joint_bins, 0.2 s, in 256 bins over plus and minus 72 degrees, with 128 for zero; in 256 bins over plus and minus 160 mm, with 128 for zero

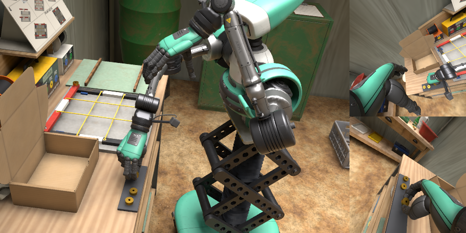R joints 91 -14 -87 61 70 -55 18, 488 281 902, 0 0 -100, 51 86 0, 17, tips 15 31 124, 24 64 125, 6 63 125, -9 40 58, -21 40 53. L joints 116 67 -48 104 88 -115 34, 413 324 1268, 0 0 -100, -100 0 0, 96, tips 15 12 123, 21 -106 124, 4 -106 125, -13 -107 122, -28 -104 102. Torso joints 219. Base. Camera 589 1151 1701, -20 -81 -55, -98 18 9

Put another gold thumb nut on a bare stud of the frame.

133 132 131 135 129 123 133 7 128 128 128 128 128 128 128 128 128 128 128 128 128 129 127 128 128 128 128 128 128 128 255 128 128 128 128 128 128 128 128 128 128 128 128 128 128 128 128 128 128 128
